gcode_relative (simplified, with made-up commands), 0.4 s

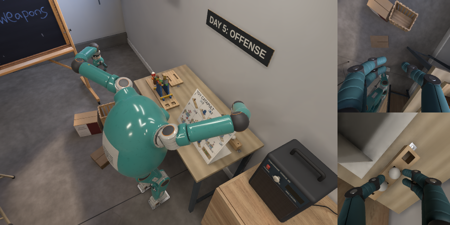R 523 -284 87, 0 0 -100, 83 56 0, 37, tips 0 -28 145, 12 26 147, -12 26 147. L 90 741 166, 0 0 -100, 99 12 0, 32, tips 0 25 146, 12 -24 147, -12 -24 147. Base. Camera -315 -673 1204, 41 52 -75, 78 -62 -1

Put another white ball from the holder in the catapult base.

T1 G91 G1 X-0.9 Y0.8 Z-15.5
T2 G91 G1 X0.0 Y0.0 Z0.0 A0.0 B0.0 C0.0 S31.1
